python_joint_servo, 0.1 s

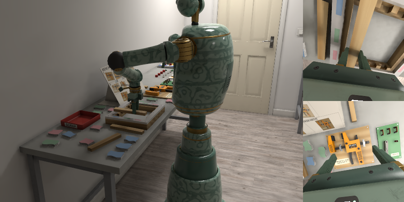R joints -31 75 35 110 100 -89 37, 381 -526 220, 33 -1 -94, 1 -100 1, 110. L joints 88 31 -120 115 90 -74 111, 346 131 79, 0 0 -100, 1 -100 0, 29. Torso joints 439. Base. Camera -337 1597 708, 35 -88 -33, -93 -36 -1
right.servo_j([-0.539, 1.304, 0.608, 1.911, 1.746, -1.559, 0.640])
right.gripper.move(0.110)
left.servo_j([1.527, 0.543, -2.099, 2.003, 1.576, -1.291, 1.942])
left.gripper.move(0.029)
torso.move(0.439)
base.move(0.000, 0.000, 0.000)

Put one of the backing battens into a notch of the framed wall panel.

right.servo_j([-0.538, 1.305, 0.607, 1.911, 1.746, -1.558, 0.639])
left.servo_j([1.523, 0.538, -2.100, 2.003, 1.570, -1.291, 1.950])
left.gripper.move(0.000)
